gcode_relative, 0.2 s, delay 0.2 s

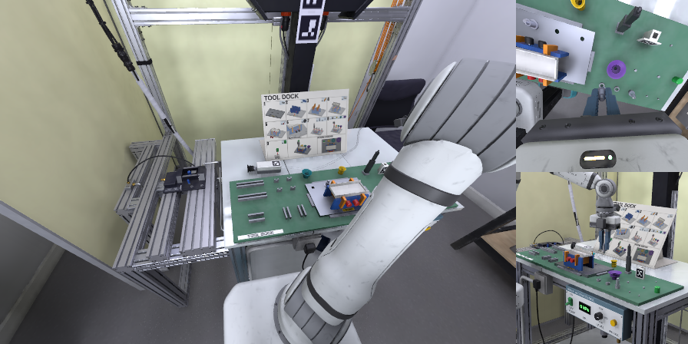R 348 -407 146, 0 -1 -100, 35 -94 0, 13. Camera 4 137 562, 71 -12 -69, -16 -99 0

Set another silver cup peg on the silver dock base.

G91 G1 X25.1 Y43.1 Z-6.2 A0.0 B0.0 C0.0 S0.5
